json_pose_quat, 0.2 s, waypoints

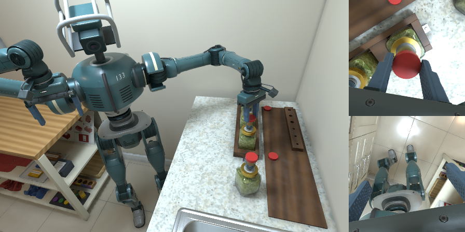R 320 -147 396, 0 0 -100, 0 -100 0, 110. L 369 539 199, 12 3 -99, 25 -97 0, 39. Base. Camera 937 93 761, -77 16 -61, 29 95 -11
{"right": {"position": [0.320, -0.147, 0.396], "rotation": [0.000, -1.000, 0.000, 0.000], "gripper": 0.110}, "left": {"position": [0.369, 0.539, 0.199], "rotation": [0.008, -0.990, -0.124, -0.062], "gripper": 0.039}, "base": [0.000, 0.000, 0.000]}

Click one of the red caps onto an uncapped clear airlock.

{"right": {"position": [0.321, -0.147, 0.396]}, "left": {"position": [0.369, 0.539, 0.198], "gripper": 0.049}}
